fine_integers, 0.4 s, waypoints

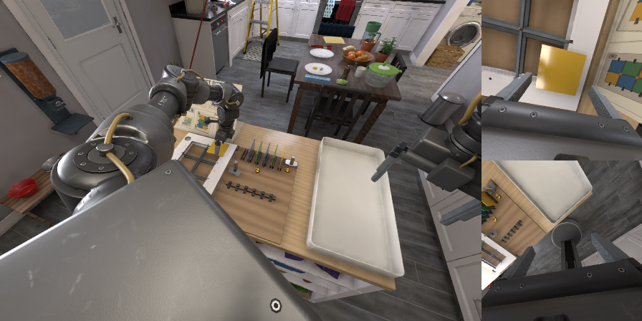R 457 -25 1305, 0 0 -100, 0 -100 0, 110. L 478 620 945, -10 20 -98, 88 47 0, 110. Base. Head 48 50. Camera 102 57 1614, 43 48 -77, 74 -67 0
45659,-2484,130453,31412,3,-6,11000,47843,61972,94501,-15215,-25211,-1686,11000,0,0,0,8392,8719

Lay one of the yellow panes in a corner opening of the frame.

45641,-2465,130461,31413,2,-2,11000,48026,61959,92326,-15235,-25226,-1708,11000,0,2,-2,8372,8716
